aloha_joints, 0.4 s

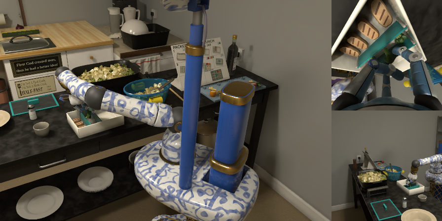R joints -35 73 -76 62 48 88 74, 612 -20 897, -18 -31 -94, -9 -94 33, 37, tips 0 28 102, 22 11 148, -25 13 149. Torso joints 492. Base. Camera -422 919 1690, 44 -75 -50, -85 -52 2
[-0.614, 1.279, -1.330, 1.083, 0.842, 1.542, 1.288, 0.26, 0.000, 0.028, 0.102, 0.022, 0.011, 0.148, -0.025, 0.013, 0.149, 0.492, 0.000, 0.000, 0.000]

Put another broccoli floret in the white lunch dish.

[-0.645, 1.051, -1.300, 1.481, 0.975, 1.385, 1.012, 0.26, 0.000, 0.028, 0.102, 0.022, 0.011, 0.148, -0.025, 0.013, 0.149, 0.493, 0.000, 0.000, 0.000]
